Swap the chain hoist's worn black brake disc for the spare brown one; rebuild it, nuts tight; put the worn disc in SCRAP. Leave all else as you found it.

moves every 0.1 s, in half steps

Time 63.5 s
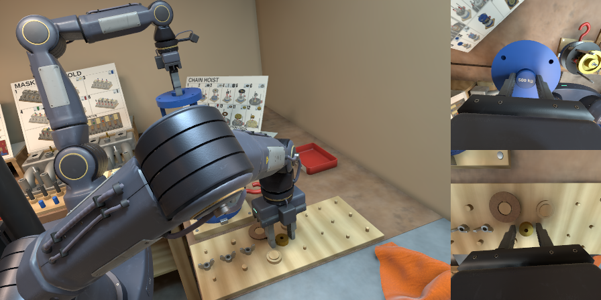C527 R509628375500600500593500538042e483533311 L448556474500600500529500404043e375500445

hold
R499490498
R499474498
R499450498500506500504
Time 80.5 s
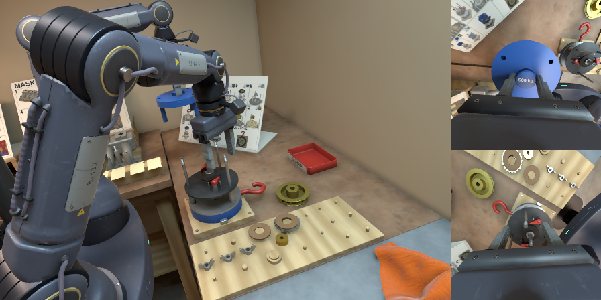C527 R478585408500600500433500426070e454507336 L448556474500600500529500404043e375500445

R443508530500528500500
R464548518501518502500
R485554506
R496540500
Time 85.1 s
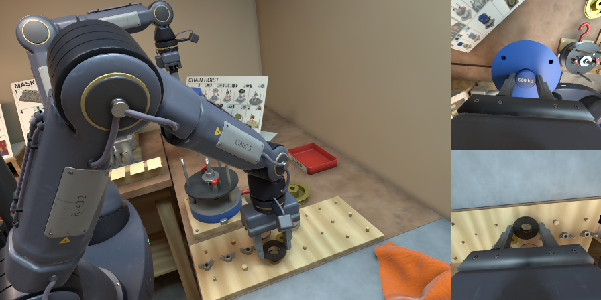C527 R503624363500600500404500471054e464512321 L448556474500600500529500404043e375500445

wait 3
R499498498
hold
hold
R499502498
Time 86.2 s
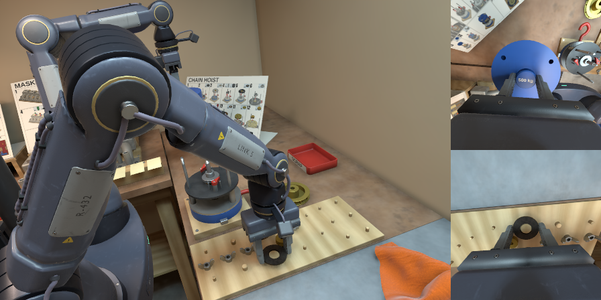C527 R503627364500600500404500471054e466513322 L448556474500600500529500404043e375500445

R497500499
hold
hold
hold
R499498498500500500516
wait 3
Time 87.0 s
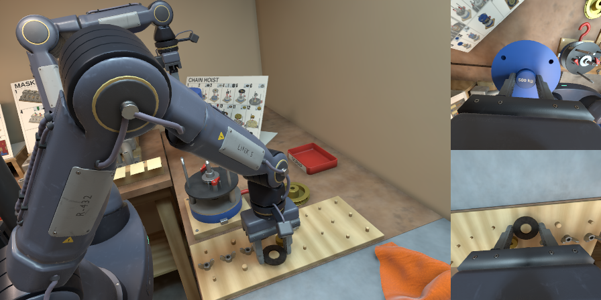C527 R503627364500600500404500471054e466513322 L448556474500600500529500404043e375500445

hold
hold
hold
hold
R497492499500496500500
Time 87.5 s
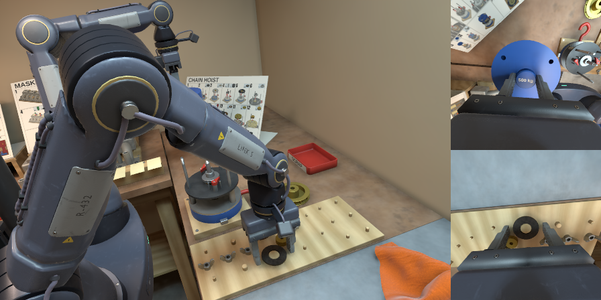C527 R503627364500600500404500471070e466513322 L448556474500600500529500404043e375500445

R497478502500488500500
R494470515500466500500
R490474531500432500500
R485482543500410500500
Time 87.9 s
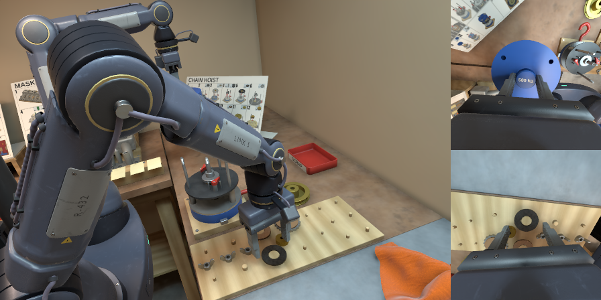C527 R502622367500600500417500445070e464512321 L448556474500600500529500404043e375500445

R484492546500404500500
R484496546500402500500e524520505
R485500547500402500500e526524506
R486502540500420500500e522522511
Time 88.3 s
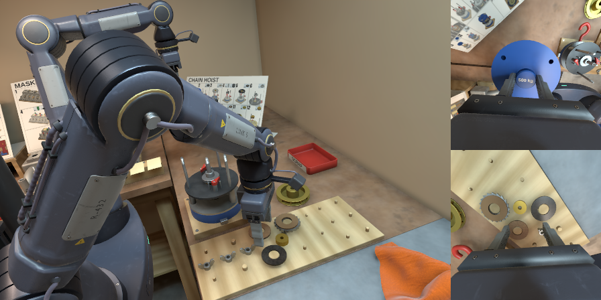C527 R499621378500600500475500403070e469516322 L448556474500600500529500404043e375500445

R487502535500442500500
R492500523500468500500
R496500509500486500500
hold
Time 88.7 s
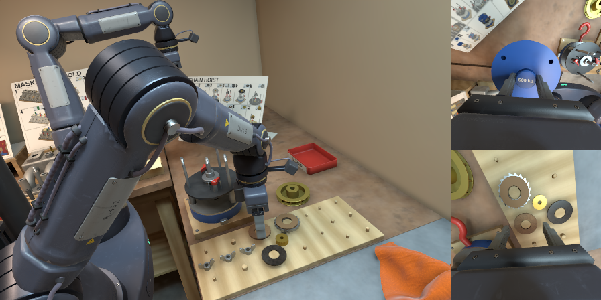C527 R497621383500600500504500400070e471518324 L448556474500600500529500404043e375500445

hold
hold
hold
R497508499
R497520499
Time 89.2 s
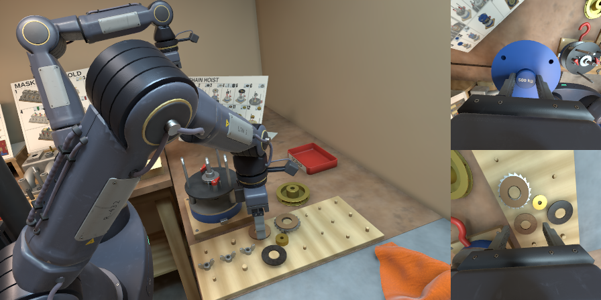C527 R497622383500600500504500400070e471518325 L448556474500600500529500404043e375500445

R499524498
R499522498502500499460
R496514497500500500460
R497504499500500500460
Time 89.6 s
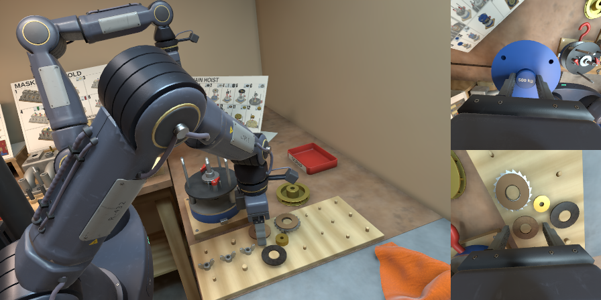C527 R497627383500600500504500400070e473520326 L448556474500600500529500404043e375500445

hold
hold
R499498498500500500460
R499496498500500500490
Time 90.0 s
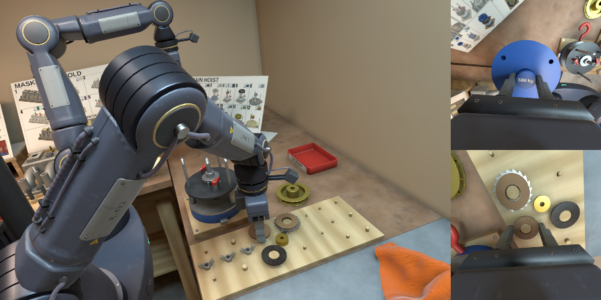C527 R497627383500600500504500400054e473520326 L448556474500600500529500404043e375500445

R499486498500500500490
R499472498502500499490
R497446499502502499500
R496424497500506500500
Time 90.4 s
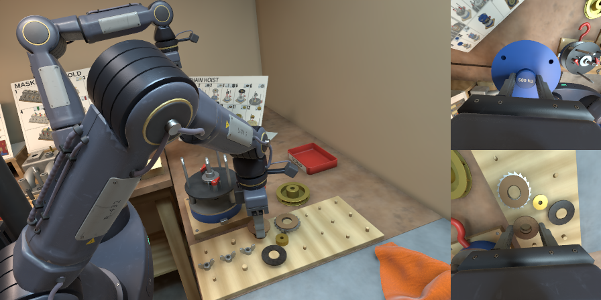C527 R497621383501600500503500400054e470517324 L448556474500600500529500404043e375500445

R497408502500516500500
R494404506501524502500
R487402510501530502500e468474488
R481402515498536501500e470476496
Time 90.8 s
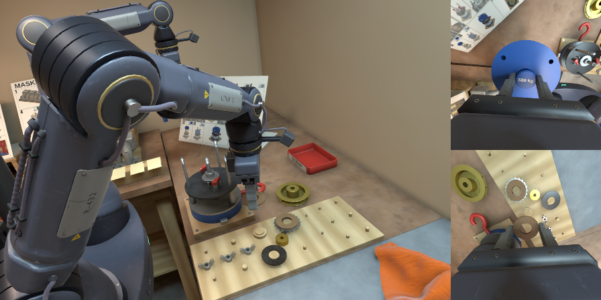C527 R496600385500600501487501401054e462510320 L448556474500600500529500404043e375500445

R474408524498538501500
R467414535500540500500
R458426544500542500500
R451436551500542500500
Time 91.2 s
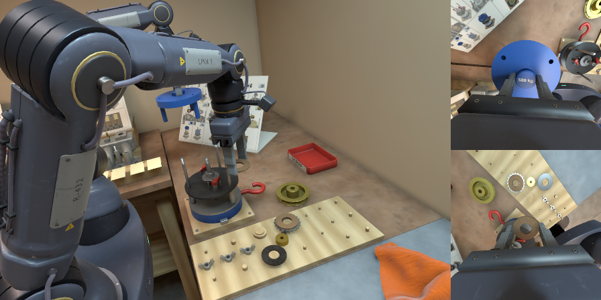C527 R489581392500600500457500410054e455506323 L448556474500600500529500404043e375500445

R442456560500542500500
R435476569500540500500
R437506568500536500500
R442532560502532499500
